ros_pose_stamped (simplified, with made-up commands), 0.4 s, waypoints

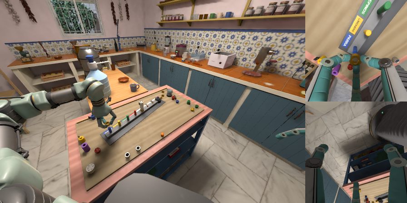R 396 -381 268, 0 0 -100, 0 100 0, 142, tips 0 -82 147, 71 41 147, -71 41 147. L 404 409 133, 0 0 -100, 64 -77 0, 23, tips 0 20 145, 21 -12 146, -13 -7 145. Base. Head 19 36. Camera 108 28 589, 76 26 -59, 32 -95 0
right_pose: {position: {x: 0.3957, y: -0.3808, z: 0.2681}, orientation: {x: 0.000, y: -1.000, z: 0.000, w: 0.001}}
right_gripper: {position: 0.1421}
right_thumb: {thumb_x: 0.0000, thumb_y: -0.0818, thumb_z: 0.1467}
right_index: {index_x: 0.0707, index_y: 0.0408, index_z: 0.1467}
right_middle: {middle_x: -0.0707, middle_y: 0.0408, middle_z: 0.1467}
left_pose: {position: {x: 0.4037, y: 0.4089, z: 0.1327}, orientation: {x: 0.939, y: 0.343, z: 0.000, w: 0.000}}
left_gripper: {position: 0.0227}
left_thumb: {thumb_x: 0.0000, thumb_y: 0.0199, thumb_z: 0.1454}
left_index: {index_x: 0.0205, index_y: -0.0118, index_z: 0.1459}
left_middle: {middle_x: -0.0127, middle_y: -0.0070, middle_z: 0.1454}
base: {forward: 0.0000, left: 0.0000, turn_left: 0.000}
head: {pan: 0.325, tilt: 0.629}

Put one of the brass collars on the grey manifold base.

right_pose: {position: {x: 0.3955, y: -0.3809, z: 0.2681}, orientation: {x: 0.000, y: -1.000, z: 0.000, w: 0.000}}
left_pose: {position: {x: 0.4056, y: 0.4117, z: 0.1072}, orientation: {x: 0.939, y: 0.343, z: 0.000, w: 0.000}}
left_gripper: {position: 0.0080}
left_thumb: {thumb_x: 0.0000, thumb_y: 0.0139, thumb_z: 0.1434}
left_index: {index_x: 0.0095, index_y: -0.0058, index_z: 0.1409}
left_middle: {middle_x: -0.0037, middle_y: -0.0050, middle_z: 0.1414}
base: {forward: 0.0000, left: 0.0001, turn_left: 0.000}
